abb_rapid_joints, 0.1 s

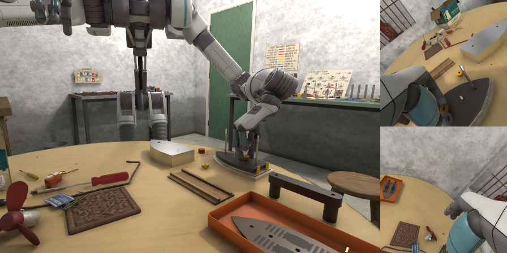R joints 82 58 -52 131 -126 93 -119, 612 -211 423, 0 0 -100, 100 0 0, 119, tips 21 -14 152, 30 130 154, 6 130 155. L joints 34 40 -18 94 73 -76 -59, 621 295 54, 0 1 -100, -30 96 1, 7, tips 23 -39 153, 23 -78 154, 9 -56 78. Torso joints 503. Base. Camera 1236 -54 291, -95 25 -21, 25 97 0
T_ROB_R: MoveAbsJ [81.6,58.3,-52.3,130.9,-126.4,92.7,-119.4], vmax, fine, tool0;
T_ROB_R: g_MoveTo 119.0;
T_ROB_R: Set_thumb [21.3,-13.6,151.9];
T_ROB_R: Set_index [30.0,129.6,153.6];
T_ROB_R: Set_middle [5.7,130.3,154.5];
T_ROB_L: MoveAbsJ [34.2,40.1,-17.9,94.2,72.9,-75.5,-58.9], vmax, fine, tool0;
T_ROB_L: g_MoveTo 7.4;
T_ROB_L: Set_thumb [22.7,-39.2,152.9];
T_ROB_L: Set_index [23.4,-77.8,154.5];
T_ROB_L: Set_middle [8.6,-56.0,78.5];
Set_torso [503.2];
Set_base [0.0,0.0,0.0];

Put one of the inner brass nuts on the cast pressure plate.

T_ROB_R: MoveAbsJ [81.7,58.3,-52.3,130.9,-126.3,92.6,-119.5], vmax, fine, tool0;
T_ROB_R: Set_index [30.0,129.5,153.6];
T_ROB_R: Set_middle [5.7,130.2,154.5];
T_ROB_L: MoveAbsJ [43.7,39.0,-25.5,85.0,80.7,-89.7,-83.9], vmax, fine, tool0;
T_ROB_L: g_MoveTo 0.0;
T_ROB_L: Set_thumb [21.8,-46.8,150.8];
T_ROB_L: Set_index [24.4,-68.4,152.5];
T_ROB_L: Set_middle [8.6,-56.1,78.4];
Set_base [-0.1,0.0,0.0];
